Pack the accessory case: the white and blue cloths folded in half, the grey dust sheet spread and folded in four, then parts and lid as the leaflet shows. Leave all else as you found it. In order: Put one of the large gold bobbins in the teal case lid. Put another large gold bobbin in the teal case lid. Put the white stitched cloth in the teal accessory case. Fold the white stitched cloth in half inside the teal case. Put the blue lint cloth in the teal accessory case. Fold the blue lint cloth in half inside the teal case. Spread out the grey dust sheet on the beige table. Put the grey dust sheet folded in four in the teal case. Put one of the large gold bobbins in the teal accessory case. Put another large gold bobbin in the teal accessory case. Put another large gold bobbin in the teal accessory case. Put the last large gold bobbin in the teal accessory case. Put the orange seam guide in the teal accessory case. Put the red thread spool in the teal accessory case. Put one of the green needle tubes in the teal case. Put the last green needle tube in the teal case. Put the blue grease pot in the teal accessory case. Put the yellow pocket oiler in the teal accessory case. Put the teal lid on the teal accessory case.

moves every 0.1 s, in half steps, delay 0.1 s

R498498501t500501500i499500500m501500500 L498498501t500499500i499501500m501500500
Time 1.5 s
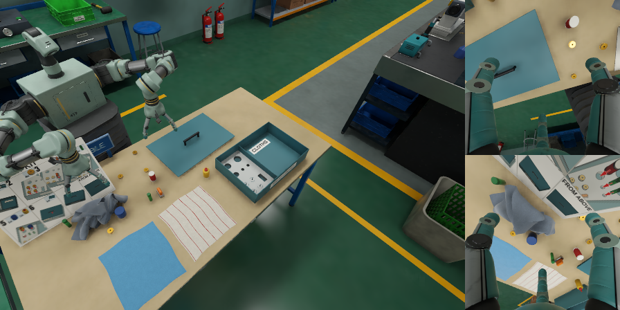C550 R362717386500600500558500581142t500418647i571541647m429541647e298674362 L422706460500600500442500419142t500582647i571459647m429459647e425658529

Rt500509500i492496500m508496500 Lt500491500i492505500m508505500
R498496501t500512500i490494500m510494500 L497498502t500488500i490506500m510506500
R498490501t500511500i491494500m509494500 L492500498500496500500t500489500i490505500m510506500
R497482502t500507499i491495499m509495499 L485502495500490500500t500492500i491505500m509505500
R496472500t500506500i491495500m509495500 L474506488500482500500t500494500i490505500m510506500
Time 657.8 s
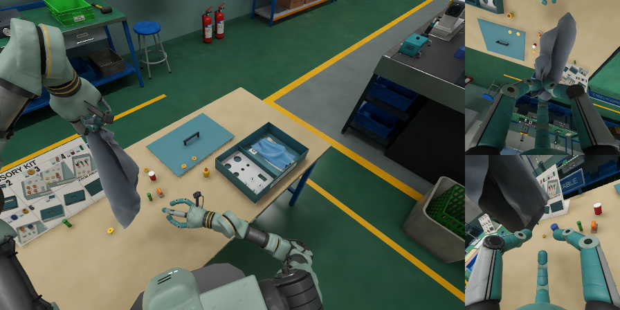C550 R454711352406519528530587540040t500472647i524514646m476514647e573721315 L421607359490595530499530405001t500508646i508495645m492496646e397592292

R500502486502500503500e495512482 L505490504502484499500
R498504485502500503500e496510486 L505490504502484499500
R496502486 L506490506500484500500
R496504486 L508490505500484500500e527486504
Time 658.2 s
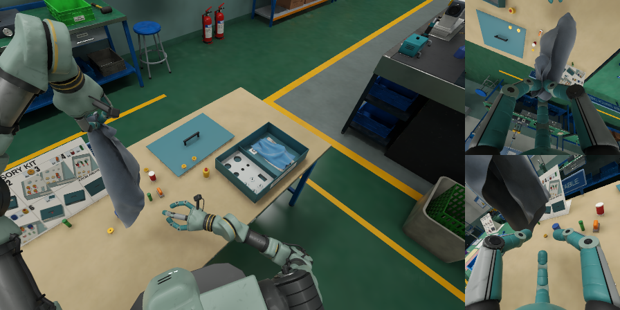C550 R454712350405517528528587541040t500472647i524514646m476514647e572724311 L422606360488595529509530405001t500508646i508495645m492496646e400590293

R496502486500500504500 L508490505500484500500e525484503
R496502486e491512482 L508490505502484499500e525484503
R495502484e488514477 L507490503502482499500
R493504485501500502500e486516478 L505490504502484499500
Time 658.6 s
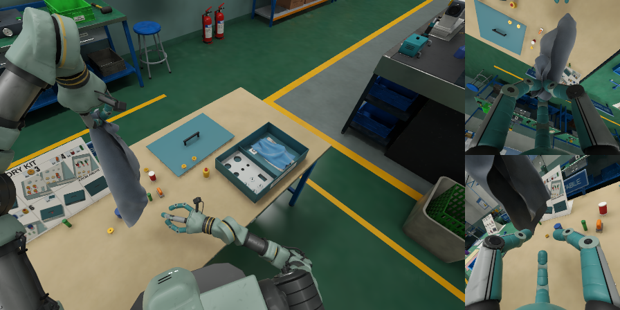C550 R453713349405515528526587542040t500472647i524514646m476514647e572725309 L423604361485595528517530406001t500508646i508495645m492496646e404587293

R493504485502498503500e489512483 L505490504501484497500
R494504487e491508487 L506490506501484497500
R496504486e495506489 L506490506502484499500
R496502486500500504500e496504490 L508490505502484499500
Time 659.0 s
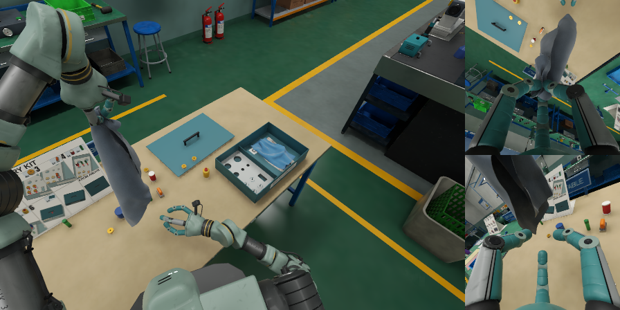C550 R452714347405513527524587543040t500472647i524514646m476514647e570728305 L424603363484595527527530408001t500508646i508495645m492496646e407586294

R496502486e494506487 L507490503502486499500
R495504484e492510484 L506492501502486499500
R493504485501500502500e488512481 L507492503500486500500
R493504485502500503500e488510481 L505492504500486500500
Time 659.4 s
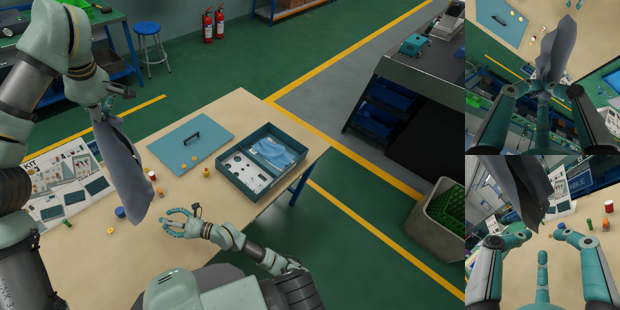C550 R451715345404512527523588543040t500472647i524514646m476514647e569729302 L425602364482595526534531411001t500508646i508495645m492496646e411585295

R494502487e490508485 L505492504502486499500
R496502486500500504500e494506487 L505490504502486499500
R496502486e495504492 L507490503502486499500
R496504486500498504500e496504493 L506490501502486499500
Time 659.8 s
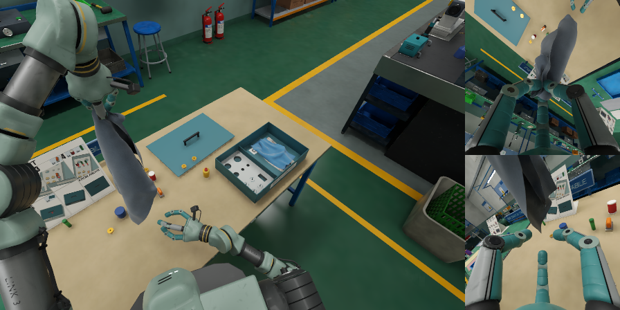C550 R450716343404510527521588543040t500472647i524514646m476514647e567730299 L426601365481595525542531414001t500508646i508495645m492496646e415584296

R494504487e496502493 L506492501500486500500
R494504487e496502493 L504492502500486500500
R494502487501500502500e497502495 L504494502500488500500
R495502489 L504494502502490499500
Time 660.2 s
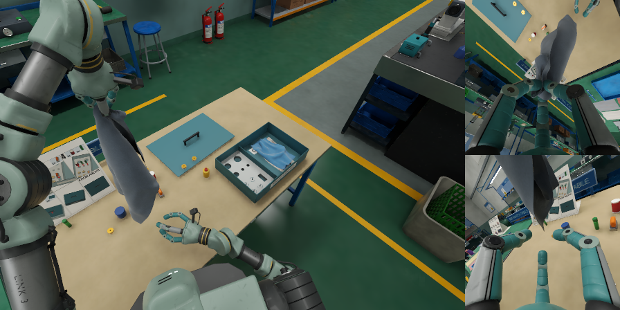C550 R449716341404508527519588544040t500472647i524514646m476514647e567731297 L427600366479595523549531418001t500508646i508495645m492496646e420583297

R496500490501500502500 L503496501502492499500
R497500492e493504493
Re492506488 L501496497500496500500
hold
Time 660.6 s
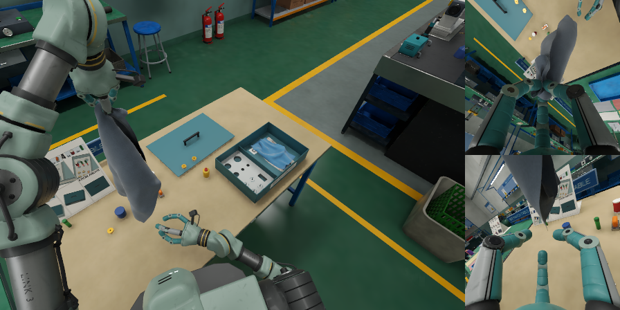C550 R448717340404507527519588544040t500472647i524514646m476514647e567732296 L427599367478595523552531420001t500508646i508495645m492496646e423583298

hold
R500498496
L502498496
hold
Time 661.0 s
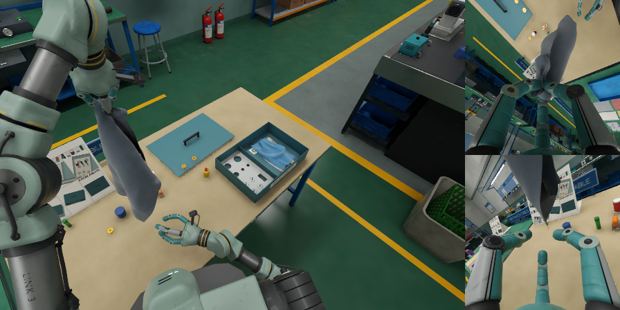C550 R448717340404507527519588544040t500472647i524514646m476514647e566732294 L427599367478595522553531421001t500508646i508495645m493496646e424583298

hold
L500498496
hold
hold
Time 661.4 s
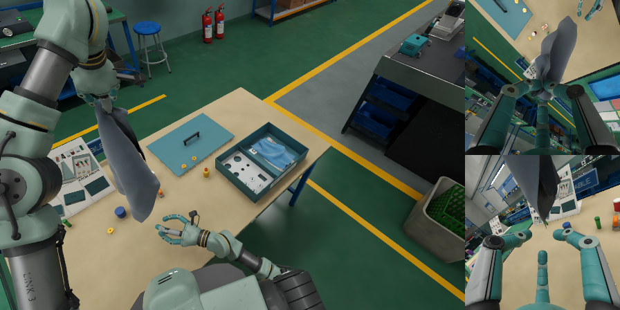C550 R448717339404507527519588544040t500472647i524514646m476514647e566732294 L427599367478595522553531421001t500508646i508495645m492496646e424583298

hold
hold
hold
hold
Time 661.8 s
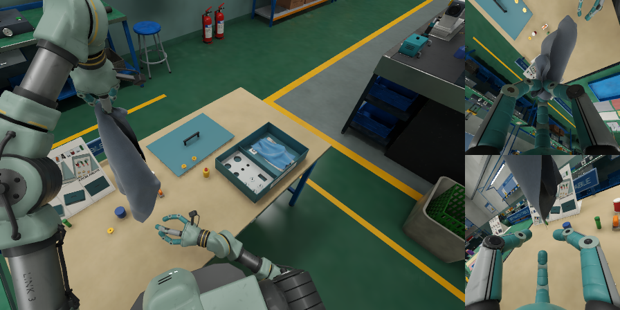C550 R448717339404507527519588544040t500472647i524514646m476514647e566732294 L427599367478595522553531421001t500508646i508495645m492496646e424583298

hold
hold
hold
hold
hold
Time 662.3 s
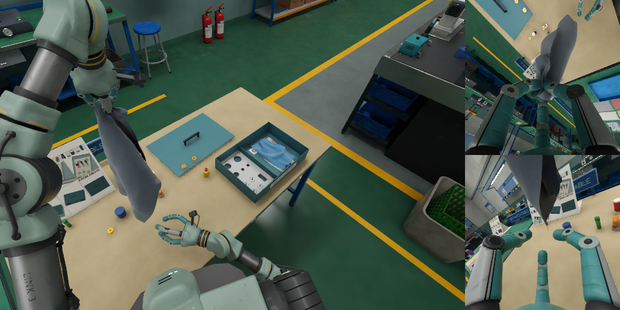C550 R448717339404507527519588544040t500472647i524514646m476514647e566732294 L427599367478595522553531421001t500508646i508495645m492496646e424583298

hold
hold
hold
hold
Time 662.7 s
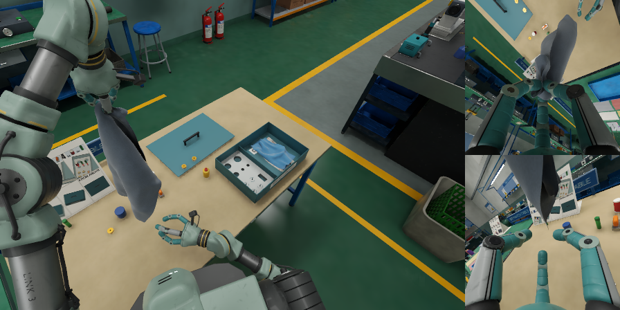C550 R448717339404507527519588544040t500472647i524514646m476514647e566732294 L427599367478595522553531421001t500508646i508495645m492496646e424583298

hold
hold
hold
hold
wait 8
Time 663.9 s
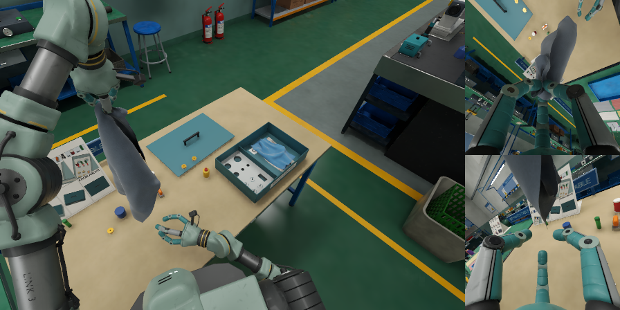C550 R448717339404507527519588544040t500472647i524514646m476514647e566732294 L427599367478595522553531421001t500508646i508495645m492496646e424583298

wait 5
R499496498
R497496499498500501500
R489496502495500503500
R482498505492500505500
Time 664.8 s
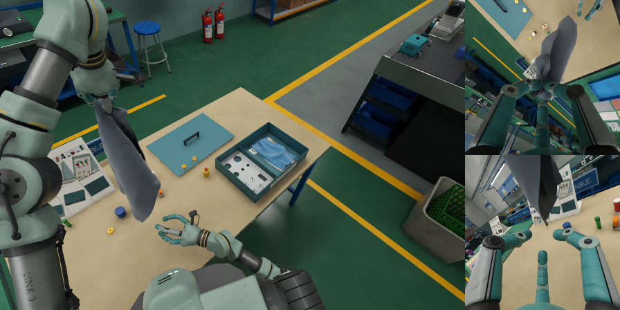C550 R448717340404507527518588544040t500472647i524514646m476514647e565732294 L427599367478595522553531421001t500508646i508495645m492496646e424583298

R469498508487500506500
R460498509484502508500
R454498510479502508500
R453500511479502508500
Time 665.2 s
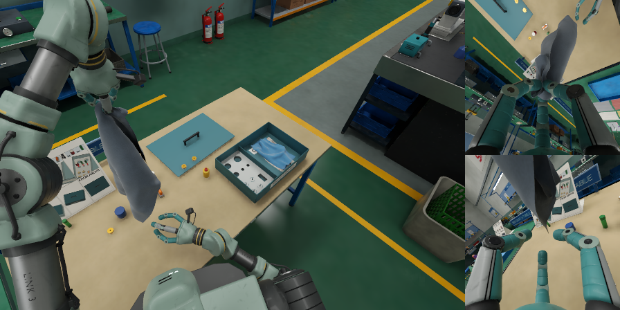C550 R443717341404505526515592537040t500472647i524514646m476514647e561733295 L427599367478595522553531421001t500508646i508495645m493496646e424583298

R455500512483500506500
R460498511487500506500
R463496509
R467498507
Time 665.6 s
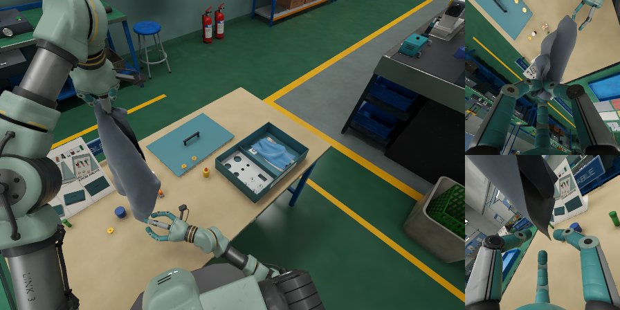C550 R436717344404503526511596528040t500472647i524514646m476514647e553734295 L427599367478595522553531421001t500508646i508495645m493496646e424583298

R468498506
R470498505
R470498505
R472498504
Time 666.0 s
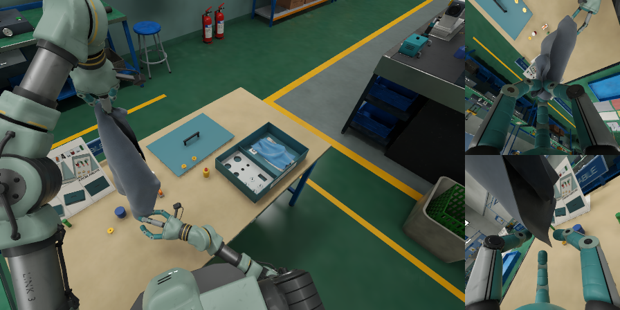C550 R430717345404503526510596527040t500472647i524514646m476514647e547734297 L427599367478595522553531421001t500508646i508495645m493496646e424583298

R476498503
R481498503
hold
R496498500
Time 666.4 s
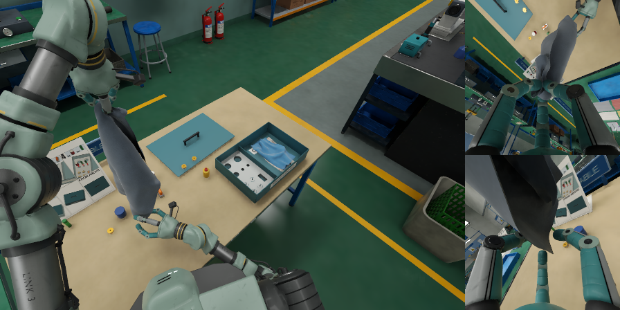C550 R426718346404503526510596527040t500472647i524514646m476514647e543734298 L427599367478595522553531421001t500508646i508495645m493496646e424583298

R499496498
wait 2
Rt500505500i496498500m504497500
hold
R502498499t500505500i496498500m504497500
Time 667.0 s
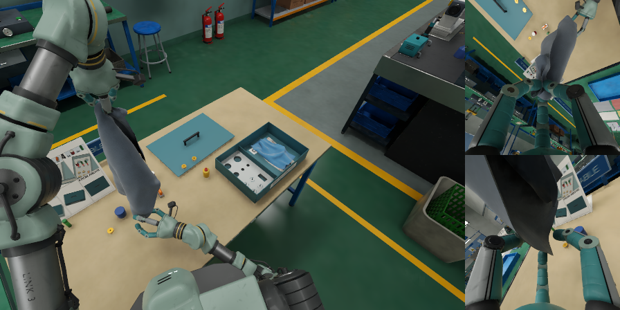C550 R426718347404503526510596527038t500473647i524514646m477514647e542734298 L427599367478595522553531421001t500508646i508495645m493496646e424583298

Rt500505500i496497500m504498500
Rt500505500i496497500m504498500
Rt500505500i496498500m504498500
Rt500505500i496498500m504498500
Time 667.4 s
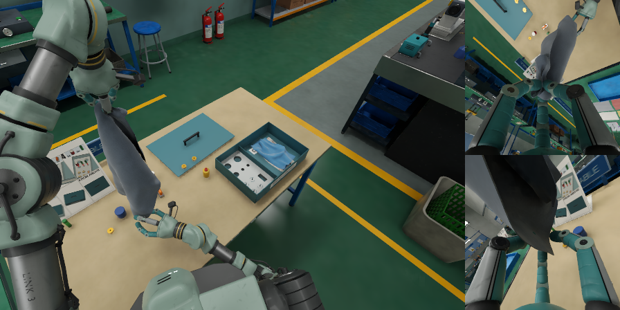C550 R426718347404503526510596527026t500480647i519511646m482511647e542734298 L427599367478595522553531421001t500508646i508495645m493496646e424583298

Rt500505500i496498500m504497500
Rt500505500i496497500m505497500
Rt500505500i496497500m505497500
Rt500505500i496497500m505497500
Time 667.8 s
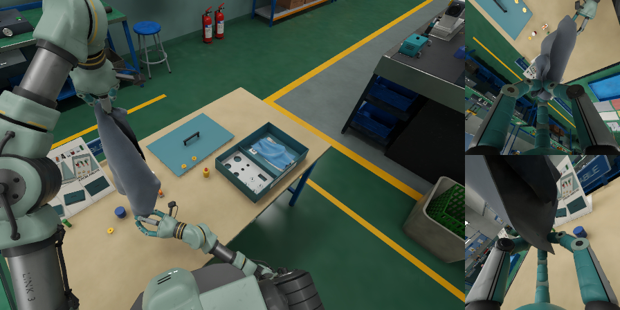C550 R426718347404503526510596527014t500486647i514508647m486508647e542734298 L427599367478595522553531421001t500508646i508495645m493496646e424583298

Rt500505500i495498500m505497500
Rt500505500i495498500m505497500
Rt500505500i495498500m505497500
Rt500506500i495497500m506497500
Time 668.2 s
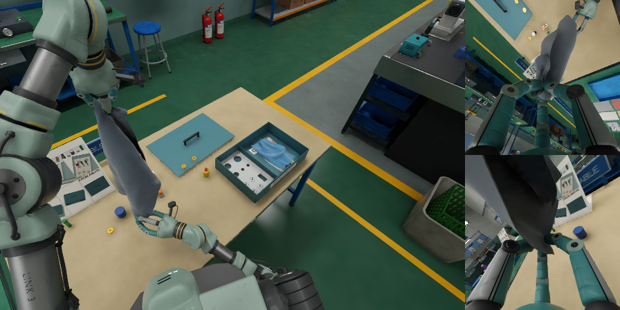C550 R426718347404503526510596527002t500492647i509506647m492504647e542734298 L427599367478595522553531421001t500508646i508495645m493496646e424583298

Rt500507499i494496499m506497499
Ri495496498m507496498
Rt500508496i490493495m510495495
Rt500513493i485490490m515491490
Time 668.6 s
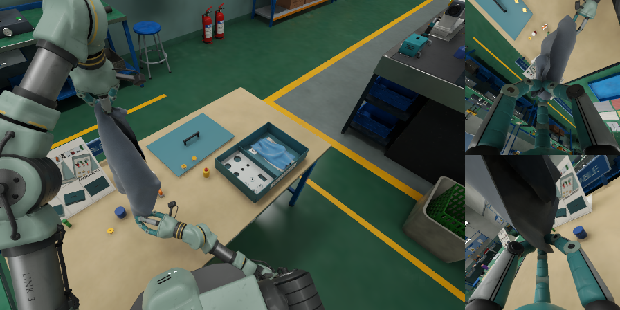C550 R426718347404503526510596527000t500494649i509506649m494504649e542734298 L427599367478595522553531421001t500508646i508495645m493496646e424583298

Rt500516491i481488487m519489487
hold
hold
hold
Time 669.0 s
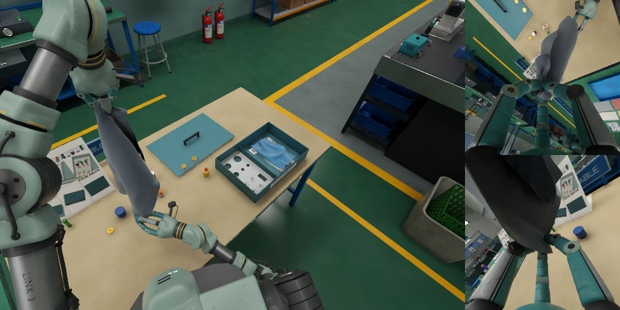C550 R426718347404503526510596527000t500495648i508506649m494503649e542734298 L427599367478595522553531421001t500508646i508495645m493496646e424583298

R500498500
hold
hold
R502498499
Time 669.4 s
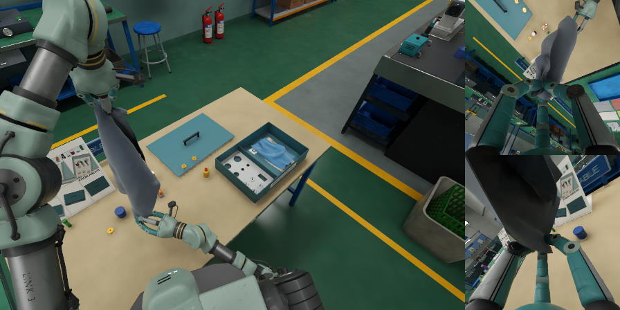C550 R426718347404503526510596527000t500495648i508506649m494503649e542734298 L427599367478595522553531421001t500508646i508495645m493496646e424583298

R503498501
hold
hold
hold
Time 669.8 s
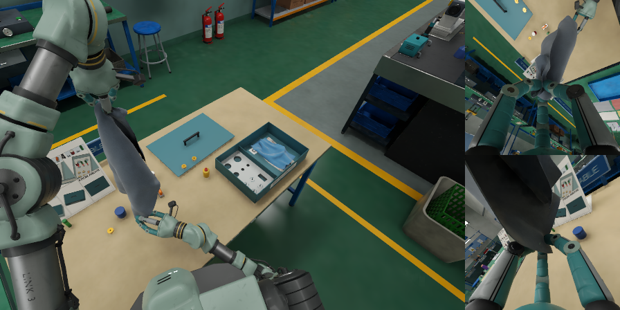C550 R426718347404503526510596527000t500495648i508506649m494503649e542734299 L427599367478595522553531421001t500508646i508495645m493496646e424583298

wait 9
R502496499
hold
R504496500497500499500 L500500493
R508494502 L496502490500502500500
R517492504495500496500 L491506487500506500500
R523488507494500494500 L488508481500508500500
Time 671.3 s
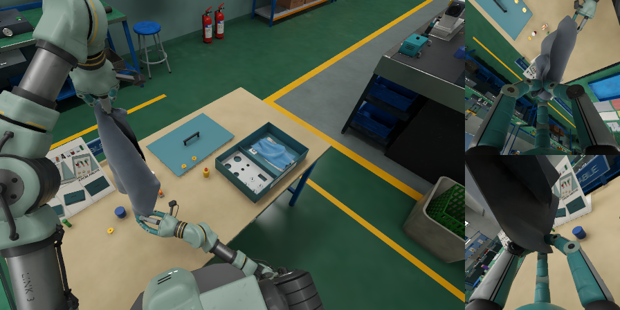C550 R426718348404504526511596526000t500495648i508506649m494503649e543734299 L427599367478595522553531421001t500508646i508495645m493496646e423583298

R531486508492498491500 L485510476500510500500
R537484510491498489500 L480512472500512500500
R542482514490496488500 L478516469500516500500
R545480514487496487500 L478516469500516500500
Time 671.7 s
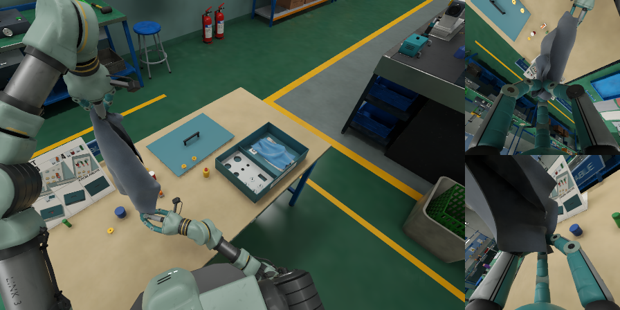C550 R431716349404509525515596522000t500495648i508506649m494503649e546733300 L424601364479595524548531418001t500508646i508495645m493496646e415584295

R546480516487496487500 L477516467498516501500
R547480515487498487500 L475516468498516501500
R547480515488498489500 L475518468498516501500
R547480515487496487500 L477518467500518500500
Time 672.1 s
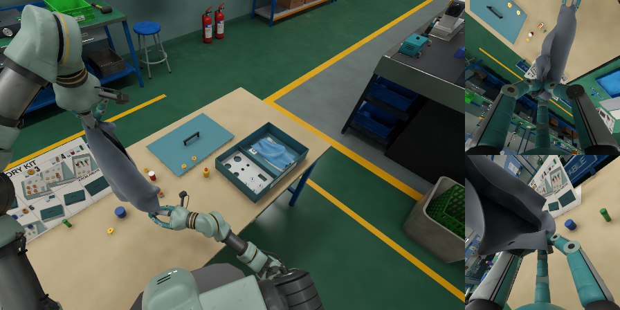C550 R439714352404518523521597515000t500495648i508506649m494503649e551731305 L420604359481595525540531414001t500508646i508495645m493496646e404586292

R547480515487496487500 L477518467500518500500
R546478516487496487500 L477516467500518500500
R545478514487498487500i481488488 L476518470498516501500
R545476514487498487500 L478518469498516501500
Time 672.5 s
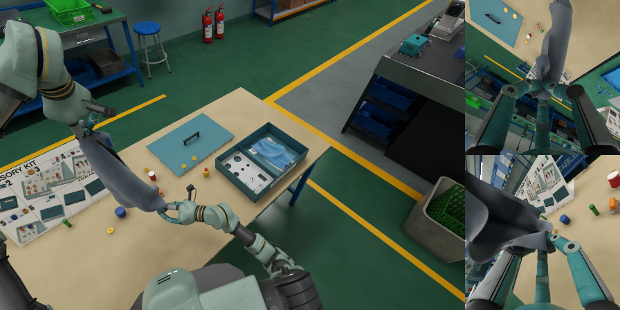C550 R446711354405526519528596508000t500495648i508506649m494503649e557727312 L416608354483595527531531410001t500508646i508495645m493496646e395589288

R544472517487500487500 L479520471500518500500
R544466517486502485500 L482520471500520500500
R540460517484504486500 L483522473502520499500
R537454517484504486500 L484524472502520499500
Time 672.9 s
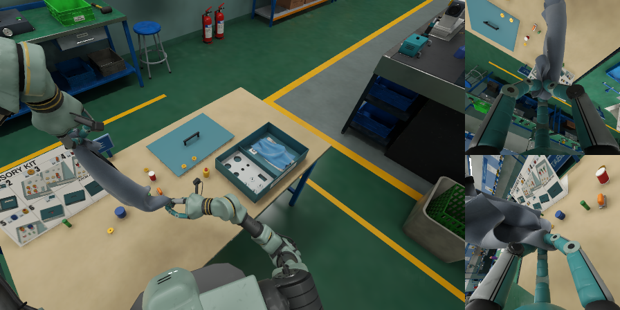C550 R454707357408535517535594500000t500495649i508506649m494503649e563722319 L412611350486595528521531407002t500508646i508495645m493496646e387593284

R535450518482506487500 L486526474502522499500
R535448518481506486500 L486526474503522501500
R537448517481506486500 L487528475503522501500
R535448518481506486500 L487526475504522500500
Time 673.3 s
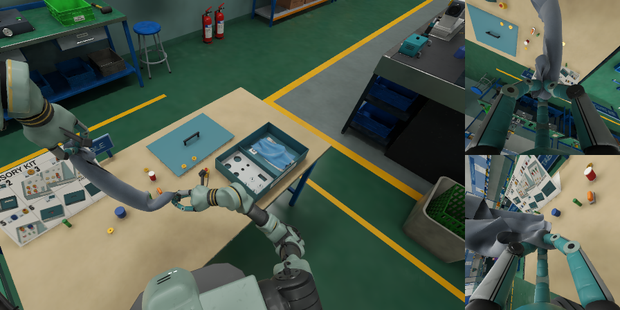C550 R460700360411543516542590490000t500495649i508505649m494504649e565715328 L409616346490595531510532406001t500508646i508495645m493496646e380598281

R535448518481506486500 L487528475503522498500
R534448516481508486500 L487526475503522498500m533519469
R535448518481508486500 L486528474503522501500
R535448518481508486500 L486526474503524501500
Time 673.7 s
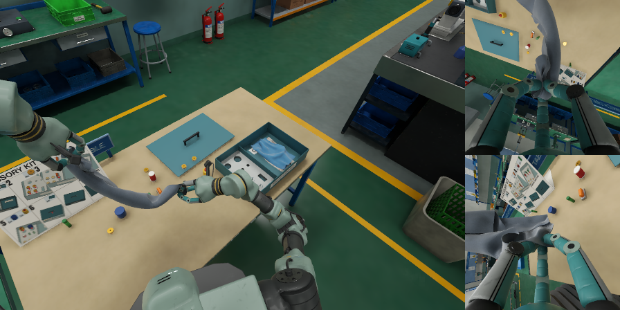C550 R466692363416552514548585478000t500495649i508505649m494504649e567706337 L407621343494594534498534406001t500508646i508495646m493496646e373605278

R535448518483506485500e501442542 L488528474503524501500
R535448518483506485500 L488526474504522500500
R534448516481506486500 L489528476503522498500
R532448517482508487500 L488528477503522498500
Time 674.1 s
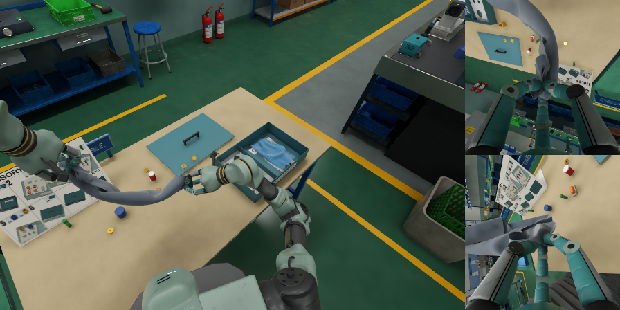C550 R472684366421560511554578468000t500495649i508505649m494504649e568696344 L404626339499593536485536408001t500508646i508495646m493496646e368611274

R529446515482510487500 L490532480503522498500
R526446514484514486500 L494532483506522498500
R522444512484516486500 L498532485506522498500
R518442510484518486500 L500534486507524496500
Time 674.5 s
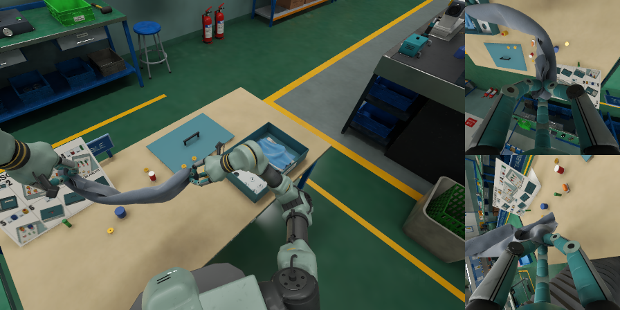C550 R477676369426566509557570457000t500495648i508505649m494504649e569685350 L402631336505592539474538411001t500509646i508495646m493496646e363617270

R515442509484518486500 L501536487507524496500
R513442509485520488500 L502538489508522495500
R511442510485520488500 L504538491508522495500
R511440510485520488500 L504538491508522495500
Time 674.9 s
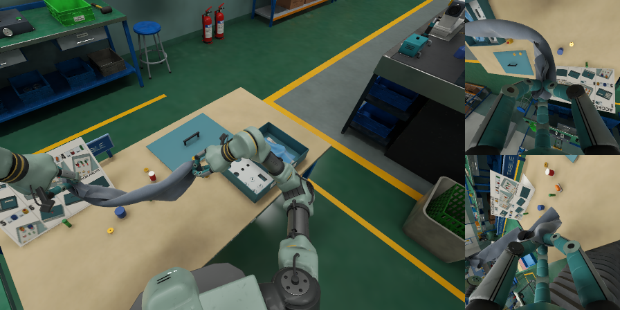C550 R480667371432573510557561444000t500495648i508505649m494504649e568674355 L403638334512590541463543417001t500509646i508495646m493496646e359625266

R513440509485520488500 L506538491508522495500
R513444509487520487500 L505536492508522495500
R509460504490514492500 L505524492507516496500
R506478501494508494500
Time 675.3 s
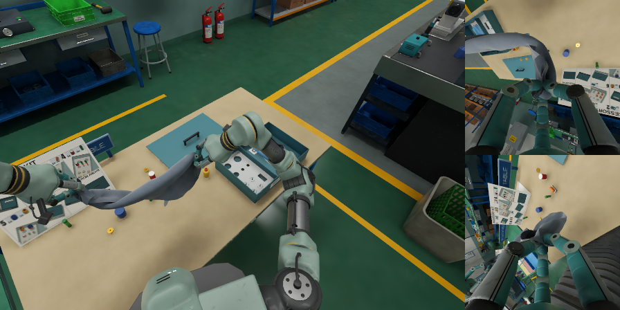C550 R482658373438578511554551433000t500495648i509505649m494504649e566662358 L403645333520588543455548425001t500509646i508495646m493496646e356633263

hold
L503498498
hold
hold
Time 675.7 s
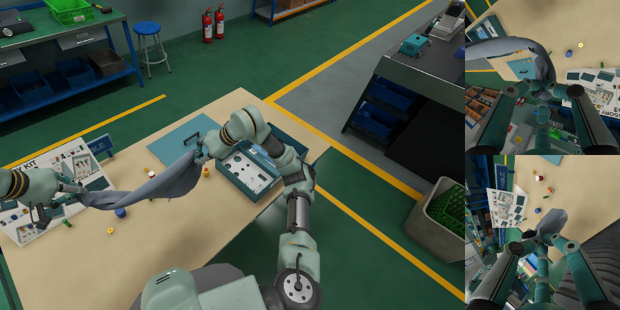C550 R482655374441580511552548430000t500495648i509505649m494504649e565658359 L403646333523587544453550427001t500509646i508495646m493496646e355635261

hold
hold
L504498500
hold
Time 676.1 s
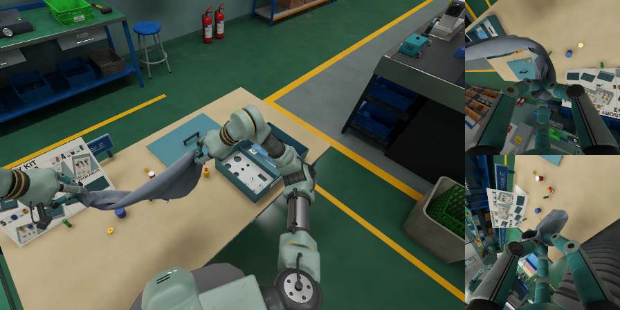C550 R482655374441580511552548430000t500495648i509505649m494504649e565658359 L403646333523587544453549427001t500509646i508495646m493496646e355635261

hold
hold
hold
hold
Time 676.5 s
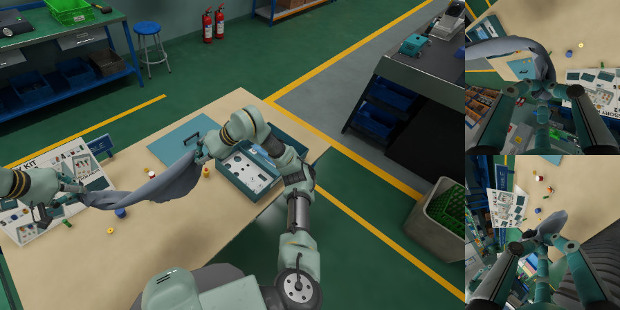C550 R482655374441580511552548430000t500495648i509505649m494504649e565658359 L404646333523587544453549427001t500509646i508495646m493496646e356635262

hold
hold
R506478501496508498500e489482505 L502510496503508501500
R509460506491514494500e484458508 L503522493506514498500
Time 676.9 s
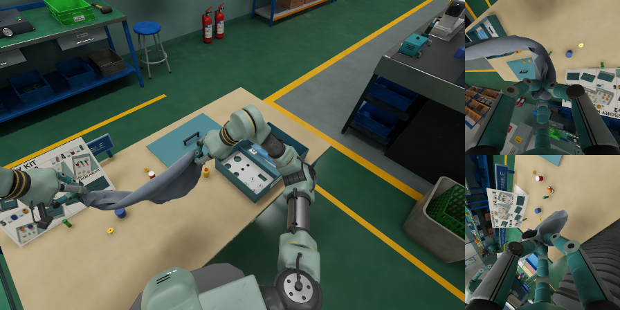C550 R482655374441580511552548430000t500495648i509505649m494504649e565658359 L404646333523587544453549427001t500509646i508495646m493496646e356635262

R511444510488518489500e482440509 L505534492507520496500
R511442510485520488500 L504538491508522495500
R510440508485520488500 L505538492510522494500
R510444505485522488500 L507540493510522494500
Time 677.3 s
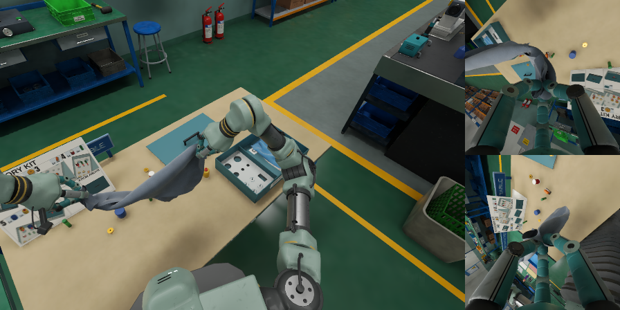C550 R484648375446583511548541423000t500495648i509505649m494504649e563650360 L404651333529585544447553434001t500509646i508495646m493496646e354640259

R510444505487522487500e493418497 L512540497510522494500
R508446505488524489500 L514538500510522496500
R505448504489524490500 L519540507511522495500
R501450502490526492500e486434493 L523540509511520495500
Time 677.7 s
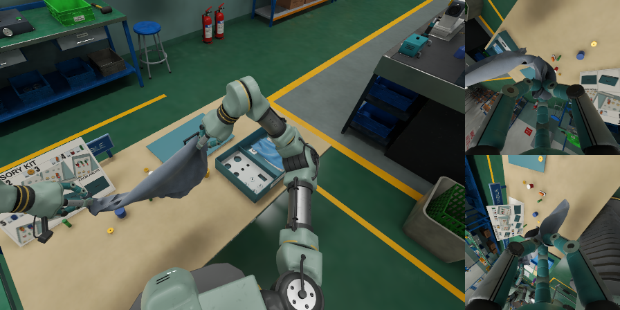C550 R485639376453588510540531414000t500495649i509504649m494504649e562637360 L406658332537581545441558444001t500508646i508495646m493496646e353647254

R499452498491526494500e487438491 L526542514513520494500
R498454497491526494500 L529542515513518494500
R498456497491526494500 L529542515513518494500
R496456498491528494500e480440487 L530542517513518494500
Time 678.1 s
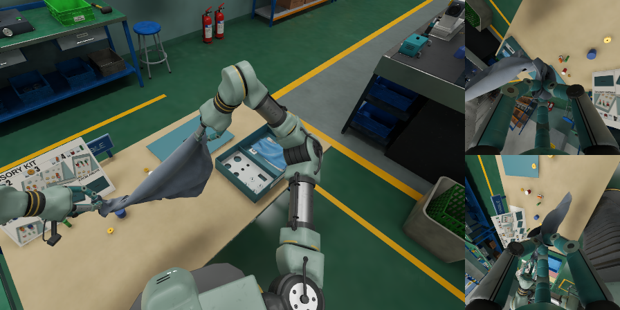C550 R485632377458590511528525407000t500495648i509504649m495504649e560626359 L409665334545577545437563455001t500508646i508494646m493496646e353653253

R496454498491528494500 L530542517513518494500
R496454498492528495500 L530542517513520494500
R498454497492526495500 L530542517511518495500
R498456497493526493500e477440479 L530542517511518495500
